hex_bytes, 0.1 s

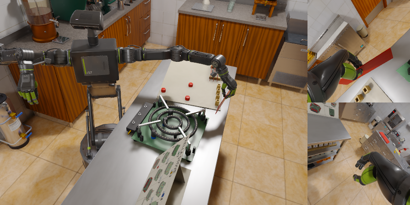R -573 780 906, 0 100 0, 15 0 -99, 24, tips 15 28 125, 23 66 125, 6 66 125, -10 40 66, -22 39 59. L 467 893 1109, -2 100 1, -82 -3 56, 0, tips 15 -39 123, 23 -52 125, 7 -52 125, -10 -43 55, -22 -42 51. Base. Camera 1948, 2 65 76, 100 -3 0

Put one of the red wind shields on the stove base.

7FB803802800800800C028008008008008008008008008008008008008008008009198097FA81980D7DCFFF800800800800800800800800800800800800800800800800800800
